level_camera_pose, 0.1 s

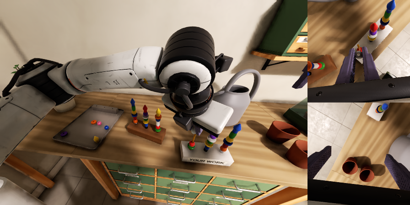R 418 120 192, 0 100 0, -24 0 97, 128. L 133 258 222, 36 86 35, 69 0 -72, 16. Base. Head 6 35. Camera 447, 0 57 82, 100 0 0
R605530298500600500476500597128 L533564305536586535569500428016 B500500500 E500500

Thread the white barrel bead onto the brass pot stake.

L534564306536586535569500428000
